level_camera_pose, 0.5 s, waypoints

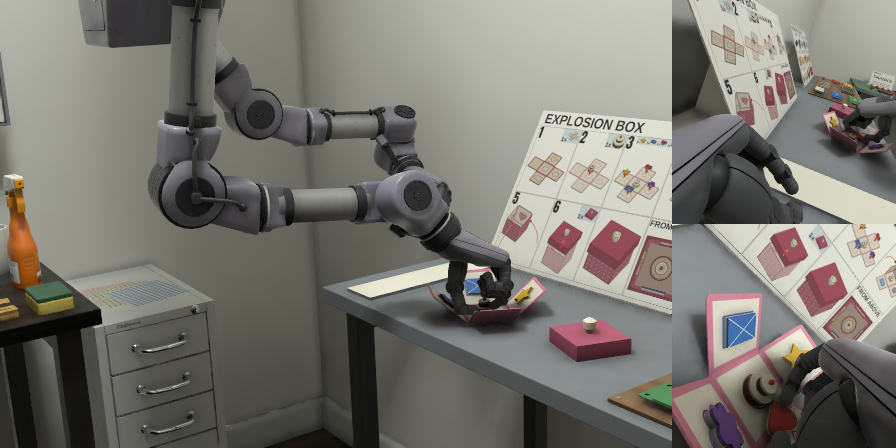R 202 466 1292, 11 98 -18, 94 -4 35, 12, tips 15 27 108, 22 64 109, 5 44 69, -11 40 60, -27 37 55. L 139 405 1647, -28 64 -71, -92 4 39, 0, tips 15 -35 124, 21 -58 126, 5 -43 75, -11 -40 66, -27 -38 60. Base. Camera 478, -1 24 97, 100 5 0
R551617573511598482594496535012t500500500i500500500m500500500r500500500l500500500 L535601662472564429408504539000t500500500i500500500m500500500r500500500l500500500 B500500500

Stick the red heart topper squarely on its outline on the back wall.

R551612572498592460585522547000t501504499i500495498m500501496r500501498l500501498 L535601662472564429408504539001i500500501r500500499l500500499
